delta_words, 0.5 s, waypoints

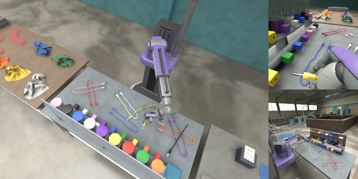R 157 1172 457, -31 81 -50, -86 -1 51, 0, tips 13 38 121, 16 61 122, 7 33 70, -7 29 63, -17 31 56. Base. Camera 1309, 5 83 56, 100 -6 0

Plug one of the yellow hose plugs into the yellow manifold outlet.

R left 24 down 76 near 42 tipaway 2 tipright 1t507530484i507466484m500499500r500500499l501500501 B500500500
